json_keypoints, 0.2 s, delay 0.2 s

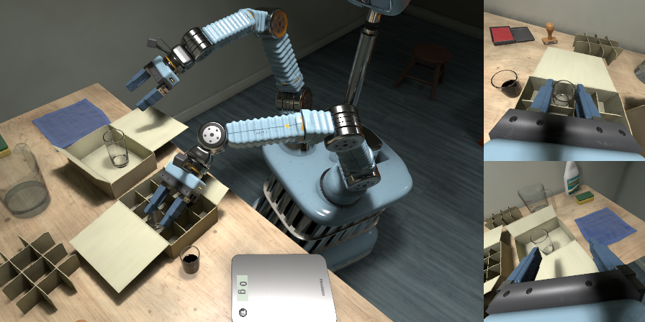R 665 -124 159, 86 3 -50, 4 -100 0, 93. L 726 243 78, 79 36 -50, 42 -91 0, 44. Camera 805 812 813, -32 -63 -71, -90 43 3
{"right": {"points": [561.5, -128.4, 219.2, 663.0, -67.8, 159.0, 667.2, -181.0, 158.7]}, "left": {"points": [631.1, 199.9, 137.4, 739.1, 214.4, 77.7, 712.3, 272.6, 77.8]}}

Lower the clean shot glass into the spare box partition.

{"right": {"points": [561.5, -128.4, 219.1, 663.1, -67.9, 159.0, 667.2, -181.0, 158.6]}, "left": {"points": [631.5, 199.4, 135.6, 741.7, 209.4, 75.6, 709.3, 278.2, 75.7]}}
